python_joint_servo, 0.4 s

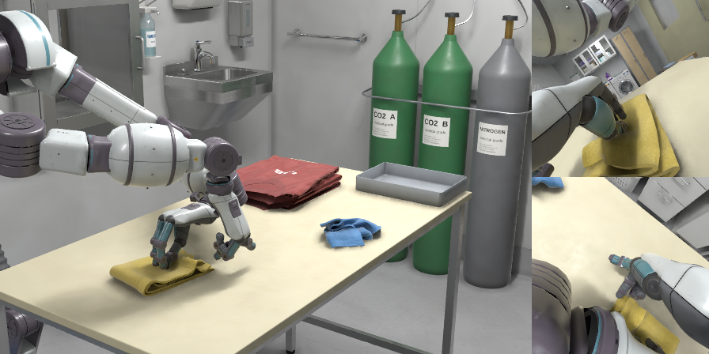R joints 99 -1 -88 54 74 -82 56, 770 198 48, -56 -1 -83, 83 0 -56, 0, tips 81 108 104, 24 69 156, 8 54 93. L joints 65 41 -51 83 123 -63 -81, 695 92 39, -2 -53 -85, 3 85 -53, 4, tips 21 -46 153, 30 -70 154, 6 -71 155. Torso joints 471. Base. Camera 1885 -1125 764, -56 77 -29, 81 59 0
right.servo_j([1.732, -0.023, -1.529, 0.943, 1.292, -1.438, 0.978])
right.gripper.move(0.000)
right.move_thumb(0.081, 0.108, 0.104)
right.move_index(0.024, 0.069, 0.156)
right.move_middle(0.008, 0.054, 0.093)
left.servo_j([1.131, 0.712, -0.885, 1.452, 2.139, -1.099, -1.419])
left.gripper.move(0.004)
left.move_thumb(0.021, -0.046, 0.153)
left.move_index(0.030, -0.070, 0.154)
left.move_middle(0.006, -0.071, 0.155)
torso.move(0.471)
base.move(0.000, 0.000, 0.000)

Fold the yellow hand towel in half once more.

right.servo_j([1.741, -0.022, -1.517, 0.945, 1.303, -1.457, 0.973])
right.move_thumb(0.039, 0.056, 0.099)
right.move_index(0.018, 0.066, 0.154)
left.servo_j([1.130, 0.712, -0.885, 1.454, 2.138, -1.098, -1.418])
left.gripper.move(0.007)
left.move_thumb(0.021, -0.043, 0.154)
left.move_middle(0.006, -0.070, 0.155)
